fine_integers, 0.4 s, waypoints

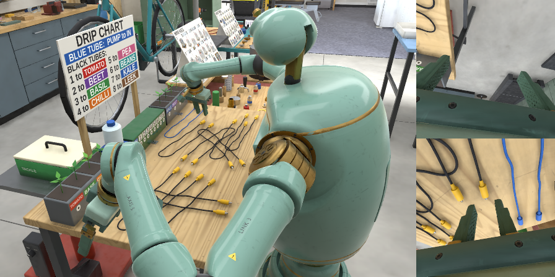R 519 -485 61, -8 -30 -95, 96 -26 0, 30. L 459 359 166, 43 -1 -90, 0 100 -1, 110. Base. Camera 63 799 692, 28 -83 -49, -95 -31 -2
51902,-48544,6112,23282,17760,-3707,3001,45871,35949,16622,40,27010,-120,11000,0,0,0

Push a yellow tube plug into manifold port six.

51900,-48527,3363,23394,17668,-3602,3001,45861,35945,16620,41,27008,-121,11000,-2,-1,0
